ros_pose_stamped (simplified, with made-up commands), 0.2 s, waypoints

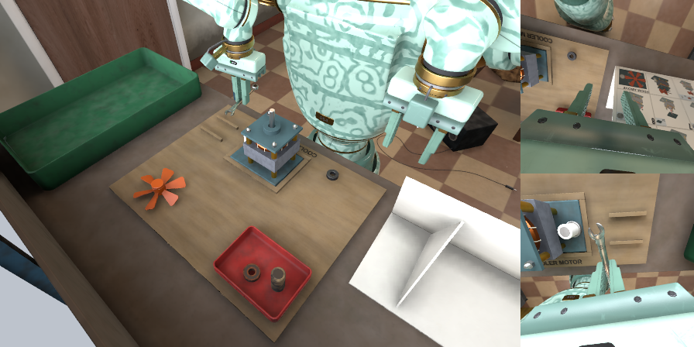R 340 -140 924, 2 0 -100, 19 -98 0, 9. L 352 260 1012, 0 0 -100, -1 100 0, 52. Base. Camera 777 320 1375, -47 -44 -76, -66 75 -3
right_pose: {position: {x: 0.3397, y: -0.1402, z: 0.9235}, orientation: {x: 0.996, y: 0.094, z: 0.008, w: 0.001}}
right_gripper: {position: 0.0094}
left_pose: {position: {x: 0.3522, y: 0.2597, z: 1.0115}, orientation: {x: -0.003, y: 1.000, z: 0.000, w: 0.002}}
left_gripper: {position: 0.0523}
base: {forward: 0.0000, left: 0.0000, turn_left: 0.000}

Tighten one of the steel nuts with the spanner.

right_pose: {position: {x: 0.2828, y: -0.0830, z: 0.9733}, orientation: {x: 0.979, y: 0.203, z: 0.002, w: 0.000}}
right_gripper: {position: 0.0000}
left_pose: {position: {x: 0.3524, y: 0.2591, z: 1.0122}, orientation: {x: -0.003, y: 1.000, z: 0.002, w: 0.003}}
base: {forward: -0.0003, left: -0.0005, turn_left: 0.000}
